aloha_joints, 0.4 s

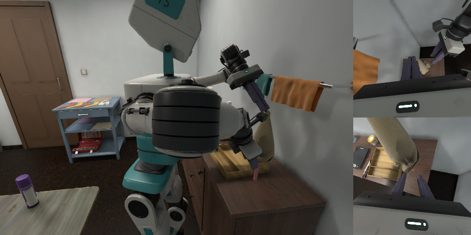R joints 117 49 -121 132 -101 39 -119, 410 -67 204, 31 49 -82, 50 -82 -30, 40. L joints 101 30 -65 121 -101 89 30, 443 5 399, 54 -38 -75, -79 -54 -29, 2. Torso joints 396. Base. Camera 291 -664 588, -26 90 -35, 96 27 -2
[1.760, 0.522, -1.132, 2.103, -1.756, 1.550, 0.517, 0.01, 2.045, 0.861, -2.115, 2.304, -1.762, 0.678, -2.078, 0.31, 0.396, 0.000, 0.000, 0.000]

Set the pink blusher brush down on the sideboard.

[1.762, 0.521, -1.132, 2.102, -1.755, 1.551, 0.518, 0.01, 2.020, 0.954, -2.143, 2.281, -1.661, 0.627, -1.980, 0.31, 0.395, 0.000, 0.000, 0.000]
